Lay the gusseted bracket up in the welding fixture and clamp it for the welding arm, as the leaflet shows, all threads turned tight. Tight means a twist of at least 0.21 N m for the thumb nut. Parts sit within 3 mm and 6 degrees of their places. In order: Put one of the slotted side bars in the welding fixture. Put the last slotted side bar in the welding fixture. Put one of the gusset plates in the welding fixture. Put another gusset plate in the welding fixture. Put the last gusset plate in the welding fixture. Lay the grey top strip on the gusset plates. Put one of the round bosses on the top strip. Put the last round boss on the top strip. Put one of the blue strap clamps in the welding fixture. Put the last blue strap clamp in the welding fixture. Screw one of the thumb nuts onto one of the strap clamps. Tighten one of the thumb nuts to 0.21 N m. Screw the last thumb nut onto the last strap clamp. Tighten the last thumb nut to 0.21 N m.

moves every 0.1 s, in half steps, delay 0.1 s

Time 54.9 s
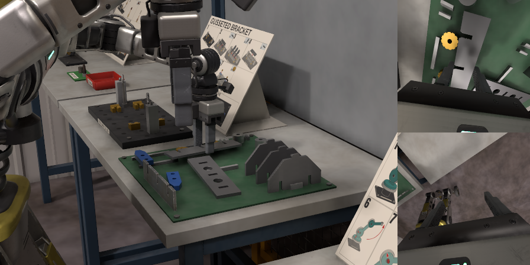C520 R491568446500600500508500400077e435545415 L498644627496600498552500415045e439577663

R505502523506500502460 L510432463486476498500
R510504547512498502500 L510450457484472499500
R517506577518498502500 L508460456483470501500
R521506597522498503500 L508464456483470501500e507490498
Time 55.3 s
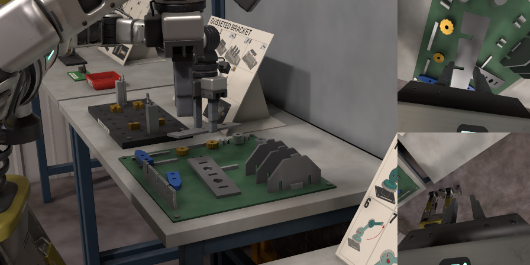C520 R493568454499600507509507401030e438542417 L500629618499599486569491428045e440574663

R523508606526498504500 L510468457482472503500e507492498
R524508609527498502500 L510470455480472502500e508498496
R526506609527498502500e542484526 L510472455480472502500e506498496
R524506609528496503500e546490527 L508470456482472505500
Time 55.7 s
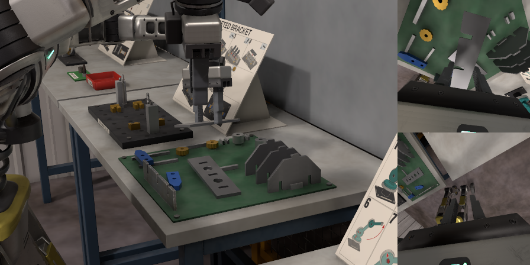C520 R498570474496597522510523403030e444537421 L502623609501597474582484444045e441574663

R525506607528496503500e545486531 L508470456481472507500
R525504607528498503500e544486533 L510468457481472507500
R524506609528498503500e547492536 L509470459481472507500
R524506609527498502500e549494539 L510470457480472508500
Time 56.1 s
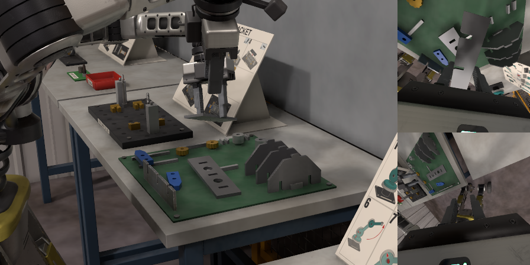C520 R504571501492590544511544411030e457533430 L504616598505591460593482469045e444573662

R524506609527498502500e549498539 L508470456480474510500
R525504607527498502500e550504541 L510468457480474510500
R525506607527498502500e549510543 L510468457480474510500
R523510606527500502500e549514545 L510470457480476510500
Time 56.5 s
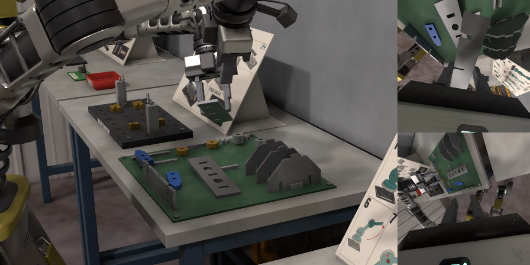C520 R508572522489581558511559420030e465533437 L506611590507586449598486489045e445573661

R519516605525500502500e547516549 L507470458479476512500
R516520600521498500500 L506470460479478512500
R509524578513500498500 L506476468484482510500
R501526551507500498500 L505482477489488507500
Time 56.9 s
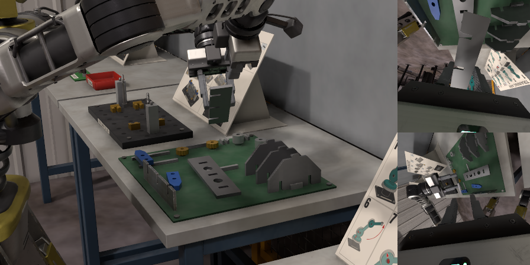C520 R513576545487569571511572432030e476537449 L508604580510578438599495509045e448574659

R498518527504500499500 L502488486492492504500
R500510513 L502492494495496503500
R498504506 L501496498
hold
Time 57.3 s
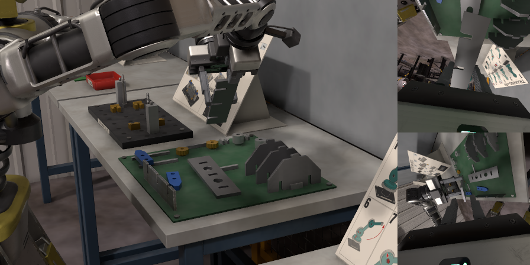C520 R513580553487567573511574434030e480539453 L509602577511574434599500516045e449574659

hold
hold
hold
R498512514
R495524528
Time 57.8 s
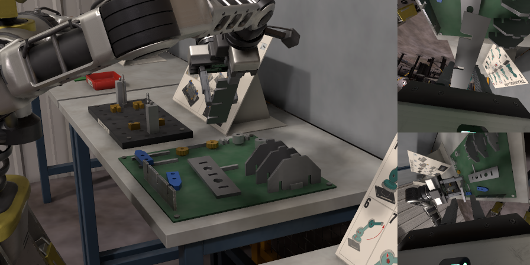C520 R513580553488567573511574434030e480539453 L509602576511574434599500516045e449574659

R494536538
R492540544e516502535
R492540544497502501500e517502539
R492540544e518510537
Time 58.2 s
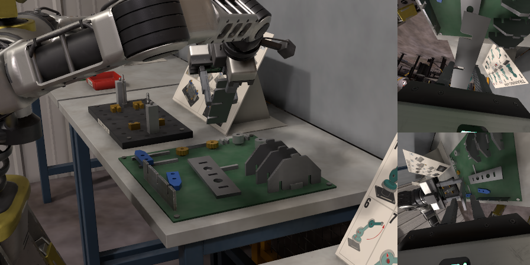C520 R511588562487567573511574434030e484541461 L509602576511575434599500516045e449574659

R493538542e516510536
R493532534
R495520522
R498510512
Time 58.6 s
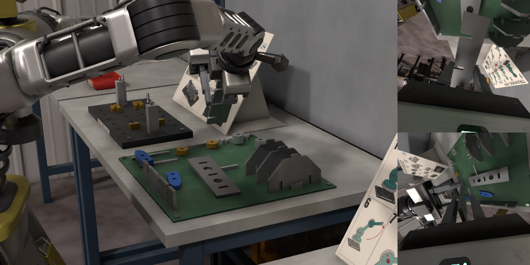C520 R510596571487568573510574433030e487543467 L509602577511575434599500516045e449574659

hold
hold
hold
R498500499500500500470
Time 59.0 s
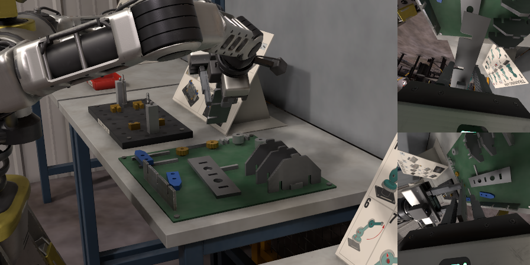C520 R510597572488568573510574433030e487543468 L509602577511575434599500516045e449574659

hold
R500500500
hold
hold
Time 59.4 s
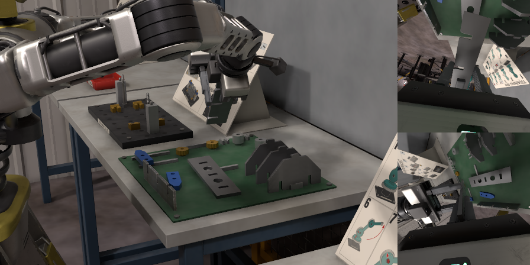C520 R510597572488567573511574433006e487543468 L509602576510574434599501516045e449574659

hold
L500498500501498498513
hold
hold
hold
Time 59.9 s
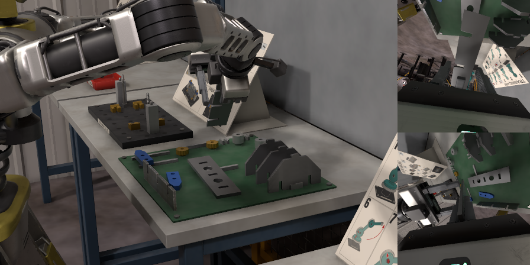C520 R510597572488568572510573433006e487543468 L509601576511574434599500516058e449574659

hold
hold
L498496506
L497484516
R500496500499508508500 L495472523
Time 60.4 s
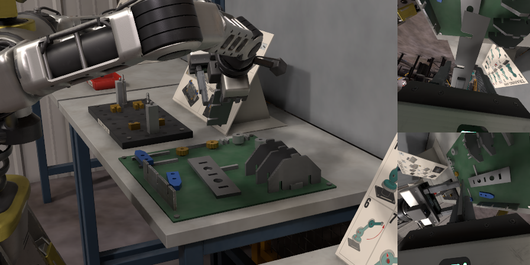C520 R510597572488568572510573433006e487543468 L509601577511575434599500517058e448573659

R500496500496524524500 L495466530
R500498500494542544500 L495468528
R498498499491556560500 L496478520
R500498500490564570500e489468513 L498488508
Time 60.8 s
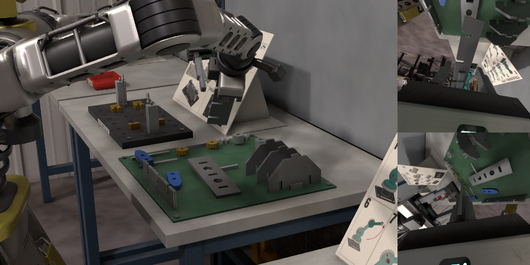C520 R510597572488568572484571431006e486541469 L508595583511574434599500517058e446571661

R500498500489568574500 L499496504
R501498498487570574500
R501498498488568572500
R500498500490560564500
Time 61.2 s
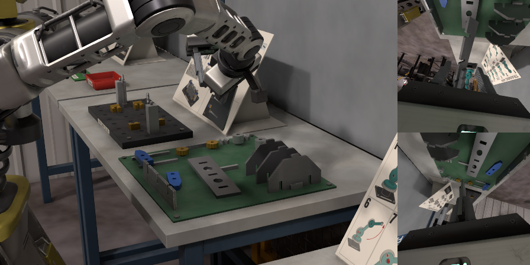C520 R510597572488568572415531457006e484532474 L508593584511574434599500517058e445571661

R500498500492546550500
R500496500497530530500
R498498499498512512500
R498498499
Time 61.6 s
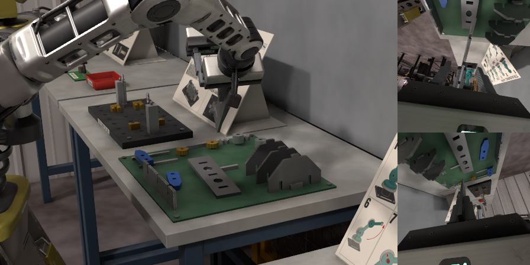C520 R510597572488568573401499485006e483530476 L508593584511574434599500517058e445571661

hold
hold
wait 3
R501496498
hold
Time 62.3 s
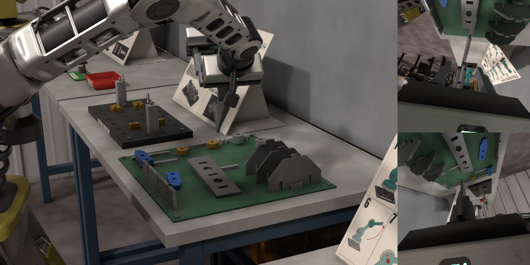C520 R510597572488568572401499484006e483530476 L508593584511574434599500517058e445571661

hold
hold
L502516486498500499472
L505532470497502501500
L505538464497502501500
